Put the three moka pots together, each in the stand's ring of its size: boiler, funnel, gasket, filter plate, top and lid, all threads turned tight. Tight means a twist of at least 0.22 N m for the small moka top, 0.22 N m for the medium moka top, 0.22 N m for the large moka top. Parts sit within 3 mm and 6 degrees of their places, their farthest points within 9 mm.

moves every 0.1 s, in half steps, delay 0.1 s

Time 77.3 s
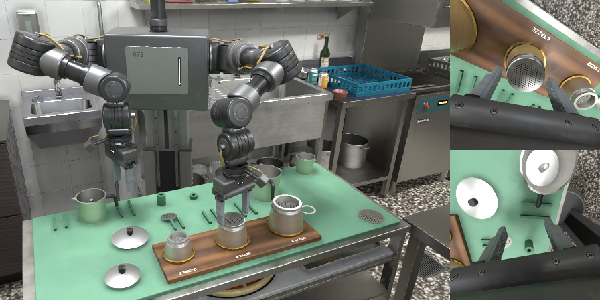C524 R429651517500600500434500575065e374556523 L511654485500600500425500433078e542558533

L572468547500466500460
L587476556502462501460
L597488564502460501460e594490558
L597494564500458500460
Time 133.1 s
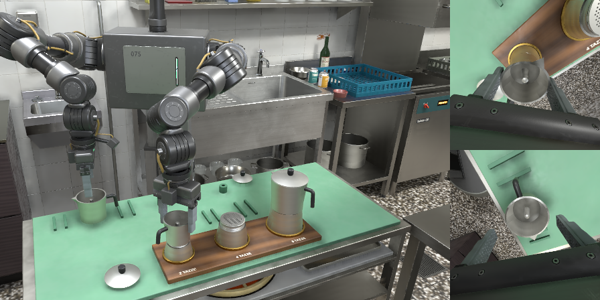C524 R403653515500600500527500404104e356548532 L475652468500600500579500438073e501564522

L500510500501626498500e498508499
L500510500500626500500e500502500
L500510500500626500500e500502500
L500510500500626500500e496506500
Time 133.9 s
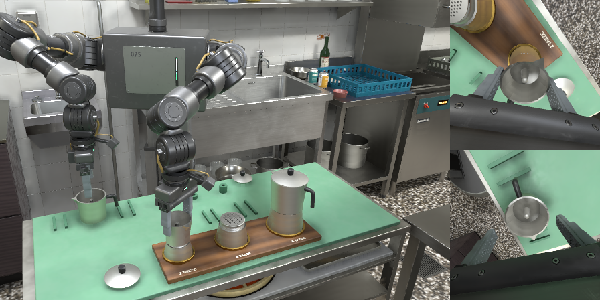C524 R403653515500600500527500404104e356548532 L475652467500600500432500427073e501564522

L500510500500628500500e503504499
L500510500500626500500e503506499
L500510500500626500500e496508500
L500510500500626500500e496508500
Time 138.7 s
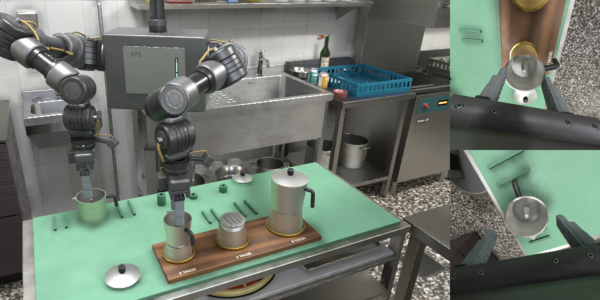C524 R403653515500600500527500404104e356548532 L475645468500600500546500411061e502562522

L500500500500382500500e502496501
L500500500500382500500
L500500500499384502500e503502499
L499500502499384502500
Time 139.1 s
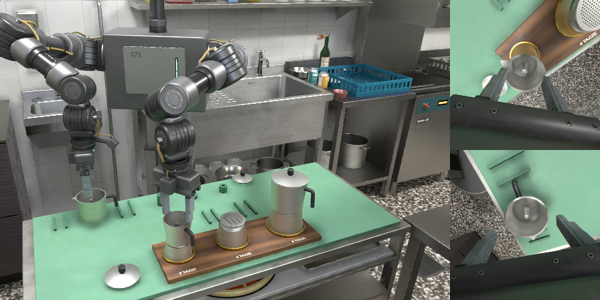C524 R403653515500600500527500404104e356548532 L475645467500600500595499469061e501563522

L502500501500392500500
L502510501502426501500
L500518500
L500522500
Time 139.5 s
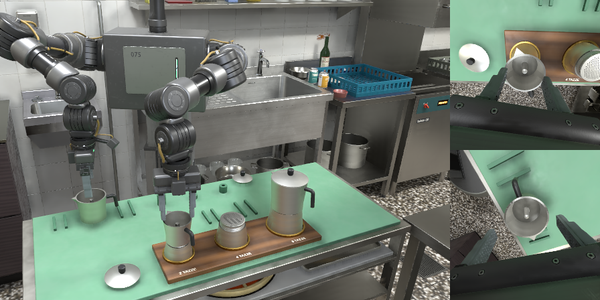C524 R403653515500600500527500404104e356548532 L475646468500600500596500529061e501566521

L500520500500508500500
L500522500500548500500
L498522499500592500500e506486501
L500522500500618500500e506486501
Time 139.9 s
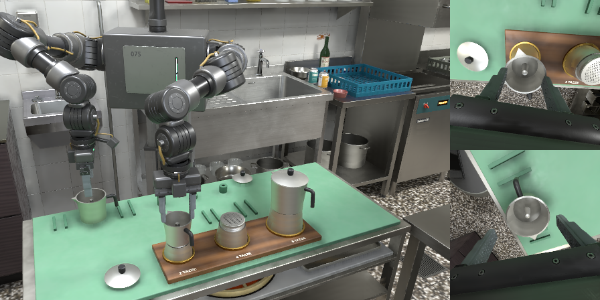C524 R403652515500600500527500404104e356548532 L475646468500600499599500513061e501564522

L500522500502626501500e506488501
L500522500503628499500e499490502
L500522500501630498500e497496501
L502522501501628498500
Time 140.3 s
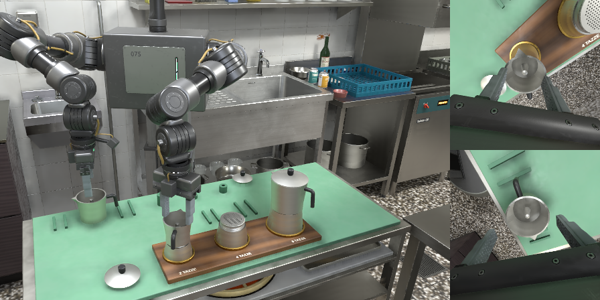C524 R403652515500600500527500404104e356548532 L474647467500600499577500436061e501560522

L502522501501626498500e501510498
L502522501501628498500e501512498
L503522499500628500500e504512498
L503522499500628500500e501508498
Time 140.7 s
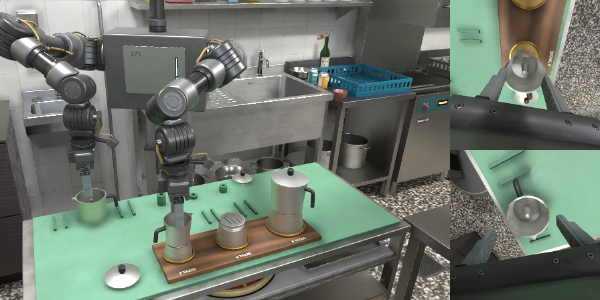C524 R403652515500600500527500404104e356548532 L474647468500600500505500400061e501560522

L503522499500628500500e504512498
L503522499498628499500e501508498
L503522499498628499500e505506499
L504522498500628500500e501510498
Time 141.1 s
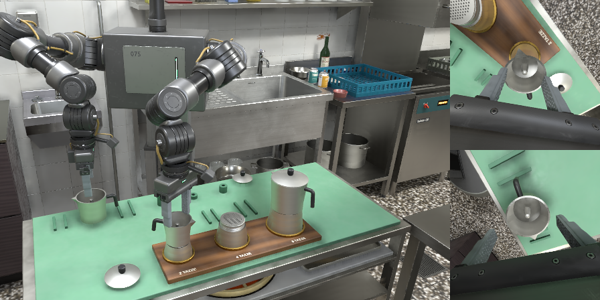C524 R403652515500600500527500404104e356548532 L474647468500600500429500429061e501560522

L504522498500628500500e504514498
L502522497500628500500e504512498
L502522497500628500500e505508499
L502522497500628500500e504512498
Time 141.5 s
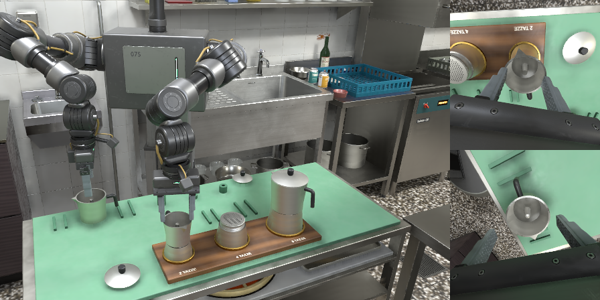C524 R403652515500600500527500404104e356547532 L474647468500600500400500505061e501560522

L502522497500626500500e501510498
L502522497500626500500e505508499
L502522497500626500500e504512498
L502522497500626500500e501510498
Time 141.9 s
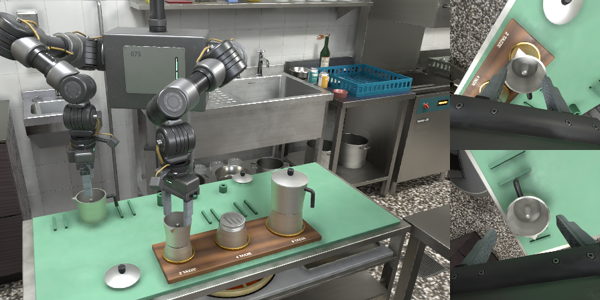C524 R403652515500600500527500404104e356548532 L475647468500600500436500577061e501560522

L500522496500630500500e501510498
L499522497500628500500e501510498
L499522497500628500500
L499522497498628499500
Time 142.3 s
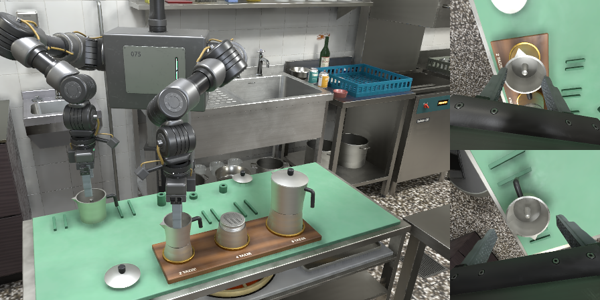C524 R403652515500600500527500404104e356547532 L475647468500600500514500599061e501559522

L499522497498620499500
L499522497500582500500
hold
hold
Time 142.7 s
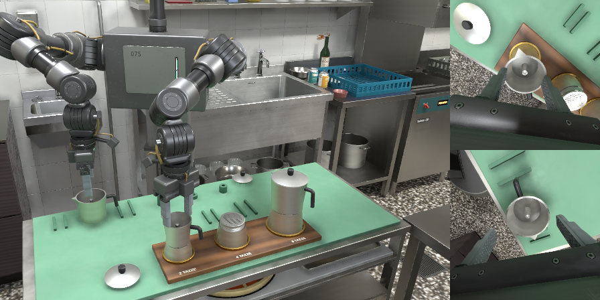C524 R403652515500600500527500404104e356548532 L475647468500600500571500570061e500556523

hold
L498504499
L498492499500496500500
L498488499500462500500
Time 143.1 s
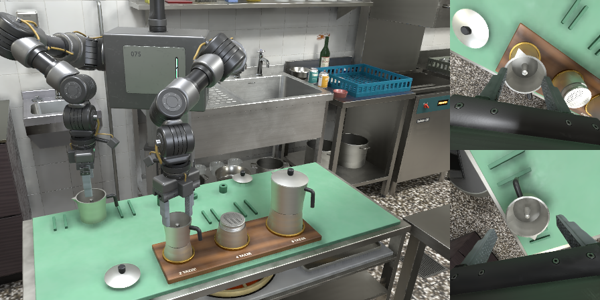C524 R403653515500600500527500404104e356548532 L474647468500600500571500570061e500555523

L500490500499424502500
L501494503499398502500
L502498501500392500500
L500500500500392500500
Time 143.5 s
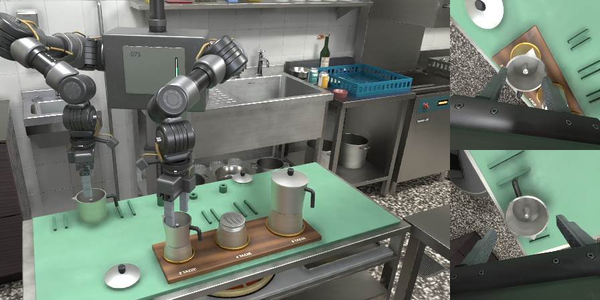C524 R403652515500600500527500404104e356547532 L475645468500600499521501598061e501558523

L500502500500390500500
L500502500500392500500
L502504501500398500500
L500512500500434500500
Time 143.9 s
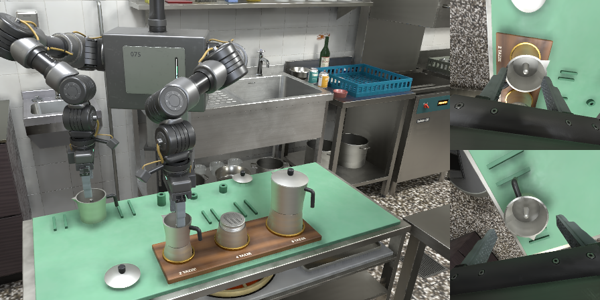C524 R403653515500600500527500404104e356547532 L475646467500600500451500587061e502562522

L500524500500470500500e501514498
L497534501
L500538500500508500500
L500540500501544498500
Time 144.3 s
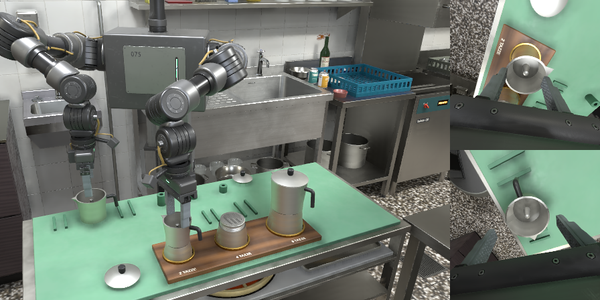C524 R403652516500600500527500404104e356547532 L475647468500600499440501580061e502563522

L500542500503584499500
L500542500503608499500
L500540500501616498500e503504499
L502540501501616498500
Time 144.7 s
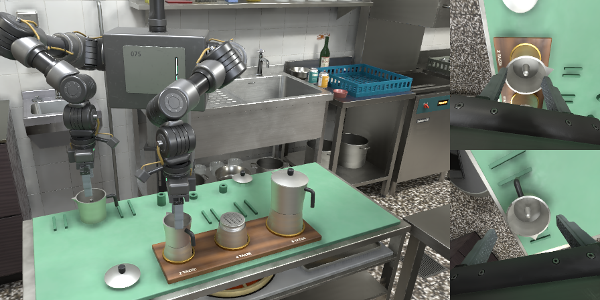C524 R403652516500600500527500404104e356548532 L474647467500600499496501600061e501560522

L502540501501616498500
L499540502503600499500
L498540503503584499500
L500540504503564499500
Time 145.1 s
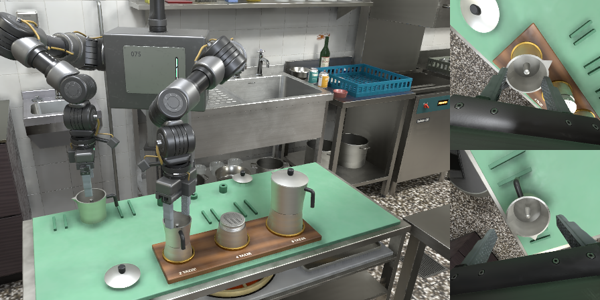C524 R403652516500600500527500404104e356548532 L475647467500600499558501582060e500557523

L500540504503550499500
L501540505503534499500
L501540505503522499500
L500540507504512500500
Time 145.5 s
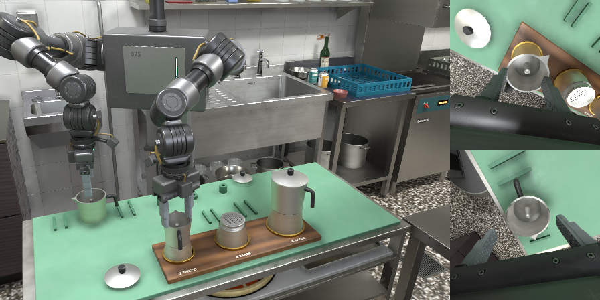C524 R403652515500600500527500404104e356548532 L475647467500600498575501566060e499555523

hold
hold
hold
L500514507
L501492505503498499500
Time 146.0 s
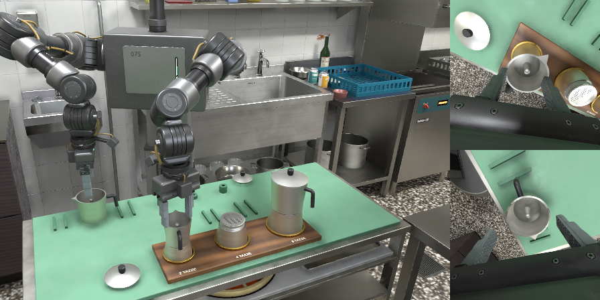C524 R403652515500600500527500404104e356548532 L474647467500600499576501565060e499555523

L502488504502462501500
L502488501500422500500
L501494503500396500500
L500500504500398500500
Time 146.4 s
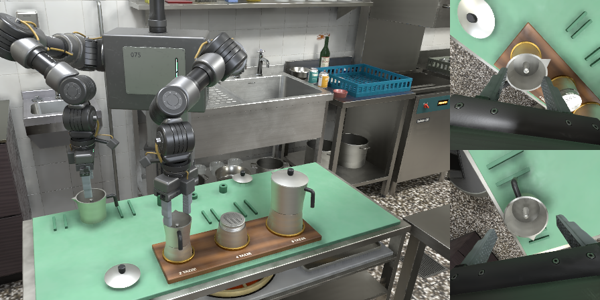C524 R404652515500600500527500404104e356547532 L475646467500600500542500591061e501556523

L500514500500430500500
L500530500
L500542500
L500548500500508500500
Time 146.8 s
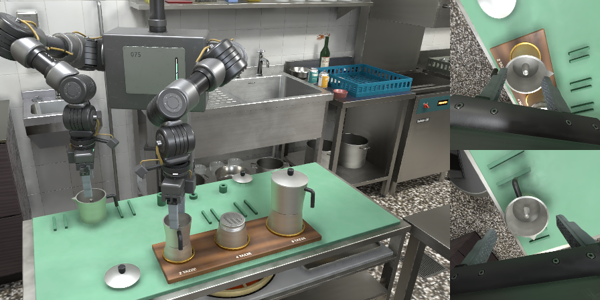C524 R403652515500600500527500404104e356547532 L475647468500600500513500599061e501559522

L500552500500546500500
L501552498500586500500
L501552498503598499500
L500552500503586499500
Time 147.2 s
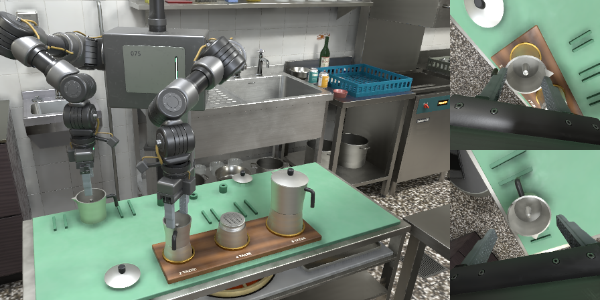C524 R403652516500600500527500404104e356548532 L474647468500600499550501587061e499558523

L502552501500566500500
L502552501500550500500
L503552499502536501500
L503552499502526501500
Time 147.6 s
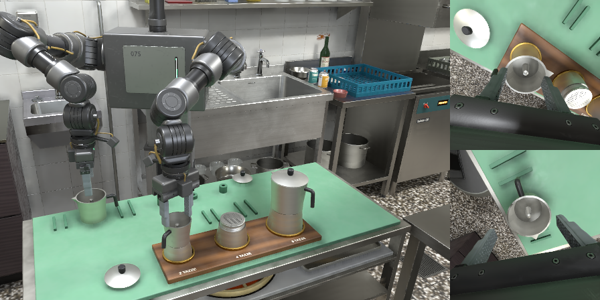C524 R403652516500600500527500404104e356548532 L474647468500600499575501566061e499555523

hold
hold
hold
R505512487 L503544499
R506522482 L503538499
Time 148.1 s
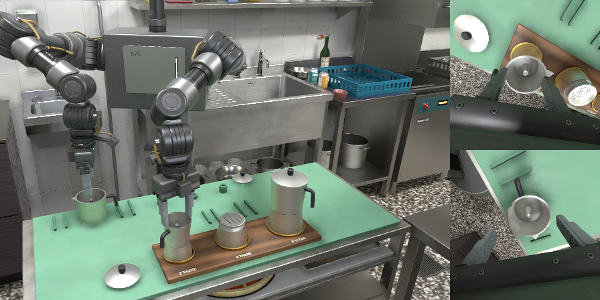C524 R403652516500600500527500404104e356548532 L474647468500600499577501563061e499555523

R507540481 L503530499
R506552482502498501500 L503522499
R504556489 L502516501
R503550495 L502508501
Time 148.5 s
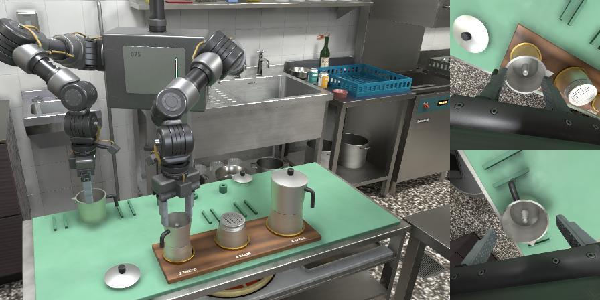C524 R404660513500600500527500404104e358554530 L474647467500600499578500563061e499554524

R501534498 L502502501
R501518498 L502496501
L502494501
R502502501 L502494501
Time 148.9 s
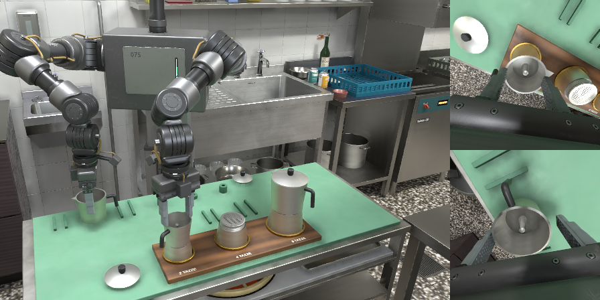C524 R404666513500600501527501404104e359558529 L474647467500600500579500562061e500553524

L502498501500502500500
R499502502500500500472 L500500500
hold
hold
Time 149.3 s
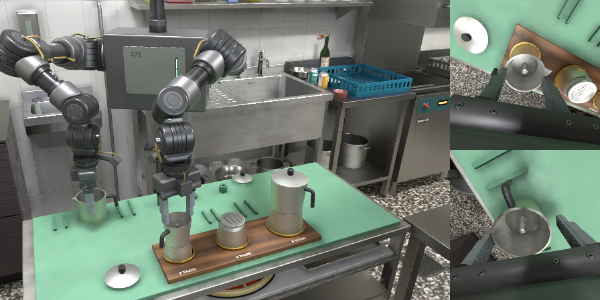C524 R404666513500600501527501404099e359558529 L475646468500600500579500561061e500553524

hold
hold
hold
R502500497 L500500500
R502490497 L500494504
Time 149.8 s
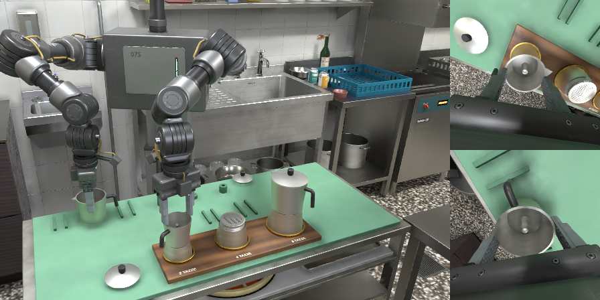C524 R404666513500600501527501404087e359558529 L475646468500600500579500561061e500553524

R501478494 L500486516500498500473
R501452487498498499500 L499480541500494500500e536472505
R502430478498496499500 L497480568500492500500
R501414459500494500500 L495490595500490500500
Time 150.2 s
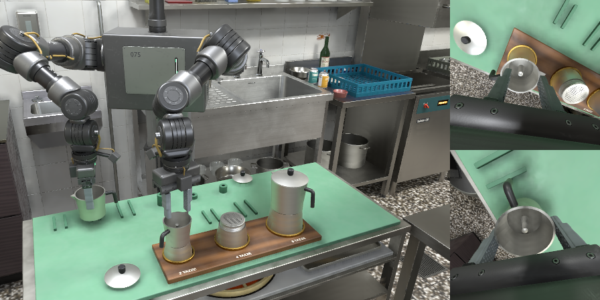C524 R404658511500600500529500404087e358552530 L474643474500600500577500563034e506548525

R501414440500494500500 L494504613500490500500
R503424420500494500500 L493520614502490501500
R502432406500494500500 L493534614502490501500
R500440398500494500500 L492542612502490501500
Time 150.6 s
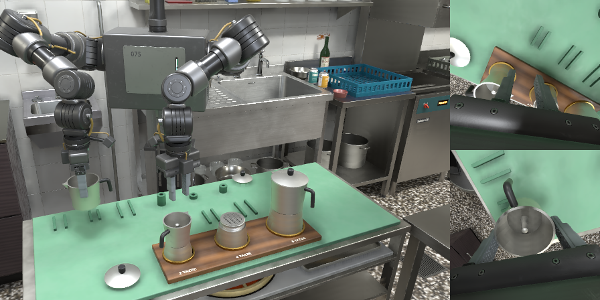C524 R405643497500600501533501405087e362544532 L473646496500600499573501568034e517544527

R501444396499494502500e557498494 L494548613502488501500
R502450403497494501500e568506491 L493548610503490499500
R501456412500494500500 L494548608501490498500
R501466428 L493546605500490500500e489526491
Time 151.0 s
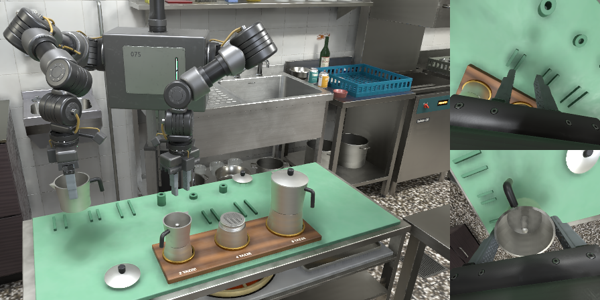C524 R405633478500600501537501407087e375544531 L472655517500600499568500573034e520549526

R501476452497498501500 L493544598500490500500
R501490475497498501500 L496534574502492501500
L495524551
L496510526
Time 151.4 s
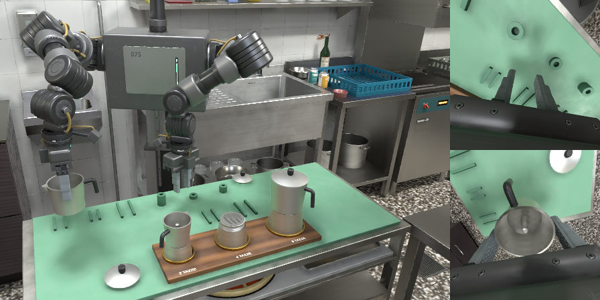C524 R405630471500600501538501408087e382546530 L471662532500600499564501577034e518554524

hold
hold
hold
B500500503
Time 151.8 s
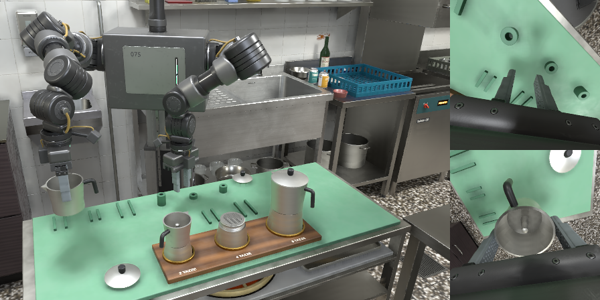C524 R405630471500600501538501408087e382546530 L470663533500600500564500577034e517554524

B500500512
B500500525
R504498500 L503500502 B500500540
B500500551
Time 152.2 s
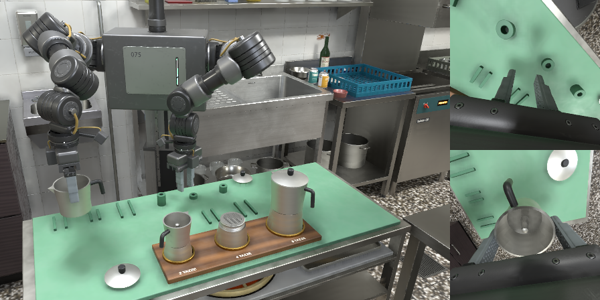C524 R415630469500600501544500410087e389546527 L476662535500600500559500581034e524554529

R508498502 L506500501 B500500562
B500500570
R503496502 L502500501500498500500 B500500576
L501500503 B500500578
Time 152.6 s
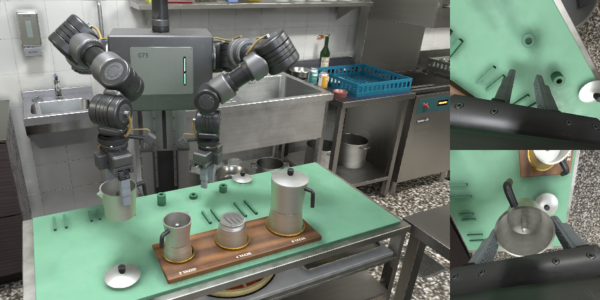C524 R448630467500600501560501420087e411546519 L496663543500600500542500591034e543554547

B500500580
B500500576
B500500572
B500500567
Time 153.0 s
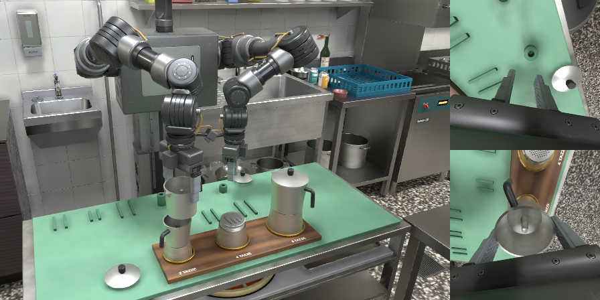C524 R486630473499600500576501435087e438546515 L515663558500600500520500598034e561554571

B500500558
R496498500 B500500546
B500500534
L497498498 B500500520
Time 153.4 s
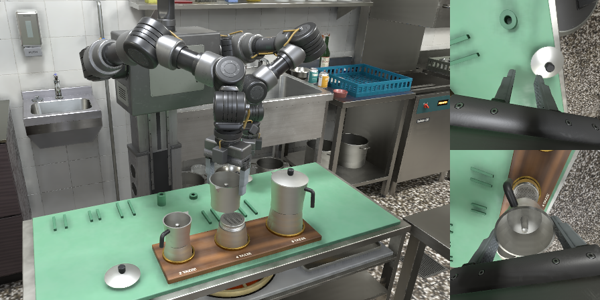C524 R508630481499600500585501447087e455546515 L525663569500600500506500600034e568554589

R495500497
hold
R494500499 L497500498500502500500
R497498501
